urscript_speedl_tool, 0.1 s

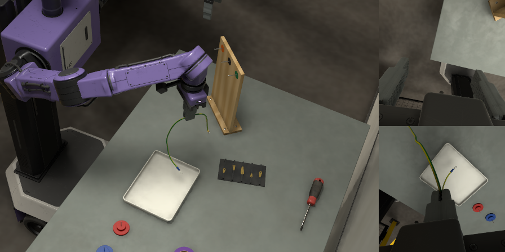R 98 1255 1073, 1 100 0, 41 0 -91, 3. L 181 1267 1581, 0 100 0, -38 0 -93, 94. Base. Camera 1541, 6 77 63, 100 -8 0

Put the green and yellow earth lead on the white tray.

speedl(in_tool([-0.162, 0.046, -0.019, -0.01, -0.02, -0.75]), a=5) # right
rq_move(255) # right
speedl(in_tool([0.000, 0.000, 0.000, 0.00, 0.00, 0.00]), a=5) # left
rq_move(0) # left
set_base([0.000, 0.000, 0.00])
